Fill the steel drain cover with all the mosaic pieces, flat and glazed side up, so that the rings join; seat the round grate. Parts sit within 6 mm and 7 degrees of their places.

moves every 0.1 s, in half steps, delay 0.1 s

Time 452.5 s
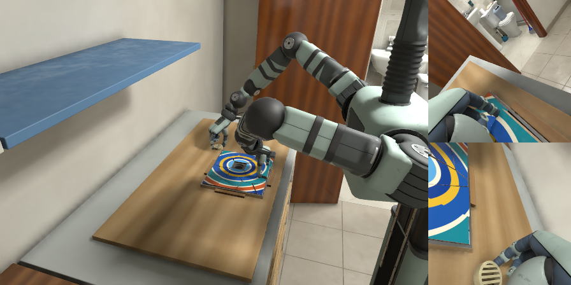C527 R505653543501600499412500453021t513516605i513562606m506537562r491534555e573553544 L543648492508600500450504414041t513497605i512425606m506462553r492463547e530566411

Rt501511497i501488497m500500497r500500497 L504500499499500508500
Rt501515496i502485496 L506500498499500511500
Rt501514497m500500497 L506500498501500510500
Rm500500497r500500498 L503498497500500506500
Rr500500498
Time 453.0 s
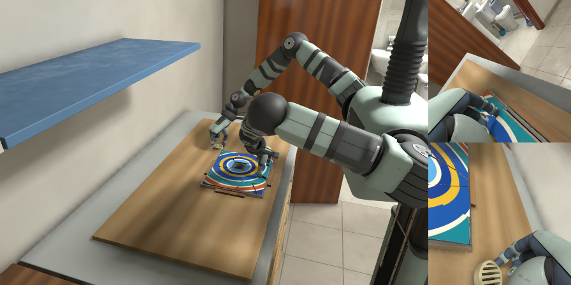C527 R505653543501600499412500453018t513518604i514560605m506537558r491534552e573553544 L544649492501600499450499414041t513497605i512425606m506462553r492463547e531563412

R500494497t501514497m500500497r500500498
R500490497
R503480497i501487497m500500497r500500498
R503474497502502499500
R503474497
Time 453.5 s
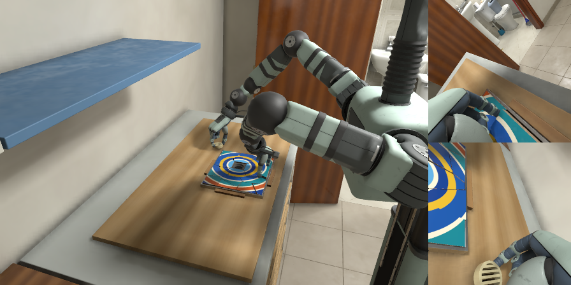C527 R505649543501600499412500453018t513518604i513560605m506537554r491534549e574550543 L544649492501600499450499414041t513497605i512425606m506462553r492463547e531563412

R502480496m500501499r500501498
R500488497
R502494499
hold
Rm500500499r500501499
hold
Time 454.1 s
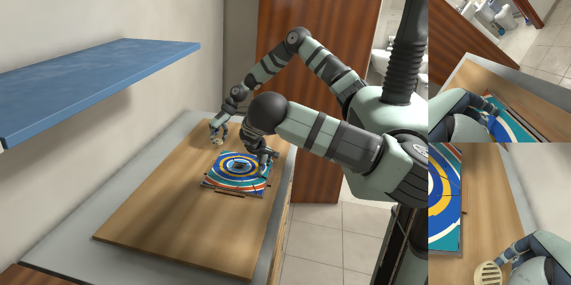C527 R505646543501600499412501453018t513518604i513560605m506538553r491536547e574549543 L544649492501600499450499414041t513497605i512425606m506462553r492463547e531563412

Lt499487500
hold
hold
R503498497
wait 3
L503500497
hold
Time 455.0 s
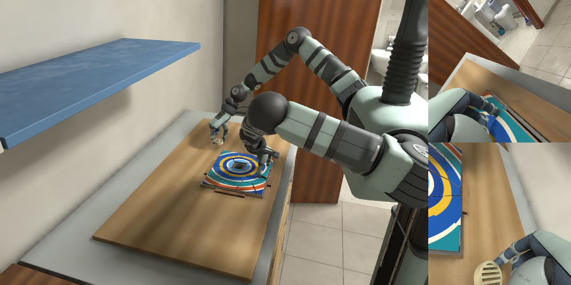C527 R505646543501600499412501453018t513518604i513560605m506538552r491536547e574548543 L544649492501600499450499414041t512497605i512425606m506462553r492463547e531563412

L503498497
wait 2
Lt500490500i501510500
R502494496500498500500 Lt500497500i500503500
R504484492500494500500 Lt500501500i500499500
R507474486500488500500
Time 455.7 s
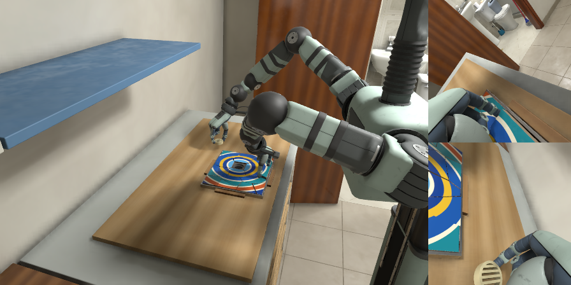C527 R505645543501600499413501452018t513518604i513560605m506538552r491536547e575548542 L544649492501600499450499414042t512498605i512424606m506462553r492463547e531563412

R513474476500476500500 Lt500501500i500499500
R518480466499464498500e500496497
R521488456500454497500e490500495 Lt500501500i500498500
R523496449500446497500 Lt500503500i500497500m500501504r500501504
R524500445500442497500 L502500499t500504500i500496500m500500505
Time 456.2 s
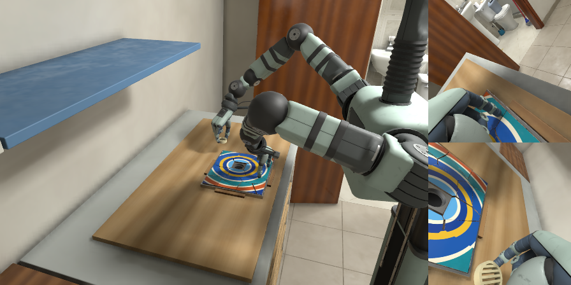C527 R510641533503600500436502423018t513518604i513560605m506538552r491536547e574545540 L544648492501600499450499414046t512500605i512421606m506463554r492464548e531563412

R526498444502440496500 Lt501503500m500500505r500501504
R526498444502440496500 L503498497m500500505r500501504
R526498444502440496500 L503496497t501501500i501499500m500500504r500501504
R527498446502442496500 L502492499m500500503r500501503
R527500446502442499500 L502486496m500500502r500501502
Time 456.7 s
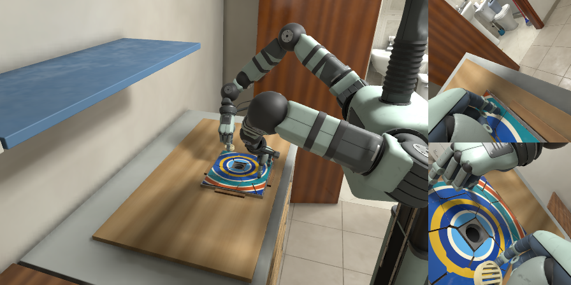C527 R517641518505600504489504401018t513518604i513560605m506538552r491536547e565544530 L544648492501600499450499414051t513504605i513418606m506463561r492466554e531563412

R527504446502442499500 L500478487500498500500
R526508447503444497500 L494472474500496500500
R522516452503452497500 L488468452500494500500
R519522460502460499500 L483468433500490500500
R514520473502472499500 L477480414500488500500e487482414
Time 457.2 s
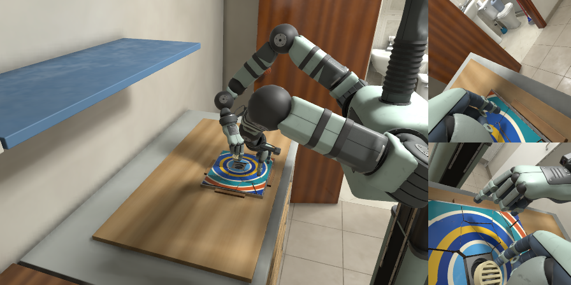C527 R523645505504600507537505407018t513518604i513560605m506538552r491536547e555544516 L541641483501600499454499411051t513504605i513418606m506463562r492466555e530556401

R510514484502484499500 L473490400500486500500
R504506492500492500500 L471484394500484500500
L471474391500484500500
L471468391500484500500
L471466391498484501500
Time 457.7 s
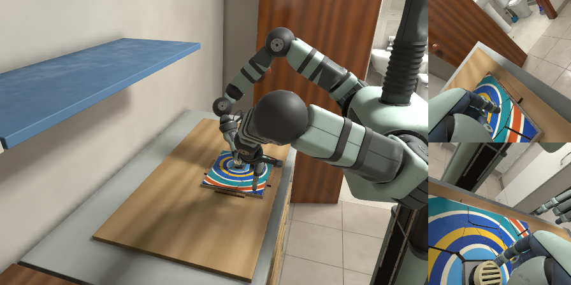C527 R524647503504600508545505411018t513518604i513560605m506538552r491536547e553545513 L532634451501600500470500405051t513504605i513418606m506463562r492466555e531550372

L469466390498484501500e540486393
L469466390500484500500e547494395
L468466391500482500500e555498401
Rt502514497 L468466391497482500500e560502410
L471464391497484500500
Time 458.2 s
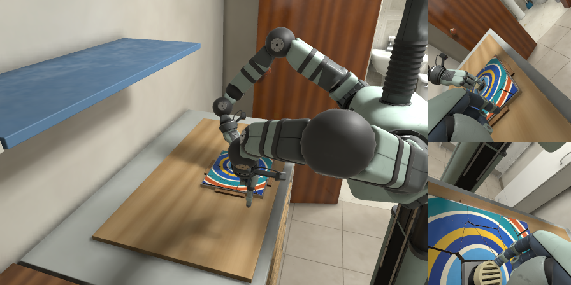C527 R524647503504600508545505411018t513518604i513560605m506538552r491536547e553545513 L523626423500600500485500401051t513504605i513418606m506463562r492466555e546548342

L471464394498484501500
R503500500 L469466395498484501500
R503500500 L470468397498484501500
L475472411497486500500
L479476429497490500500
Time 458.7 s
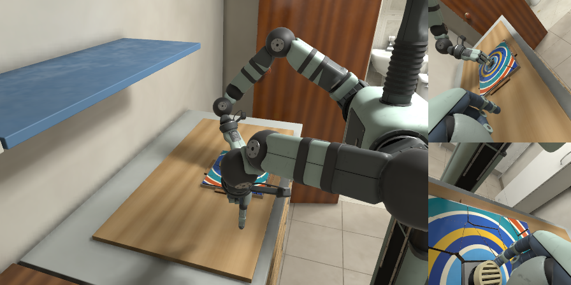C527 R524647503504600508545506411018t513518604i513560605m506538552r491536547e553545513 L515616393500600500500500400051t513504605i513418606m506463562r492466555e563552326

L484482450498492501500
L493488470
L498494486499498498500
hold
hold
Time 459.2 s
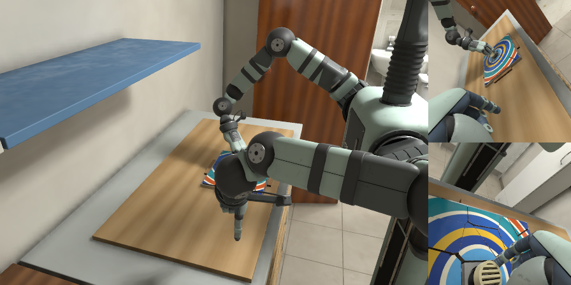C527 R524647503504600508545506411018t513518604i513560605m506538552r491536547e553545513 L513614387501600500503500400051t513504605i513418606m506463562r492466555e566552324

L503498503
hold
hold
R503500503 L503498503
L501498504
R503500503
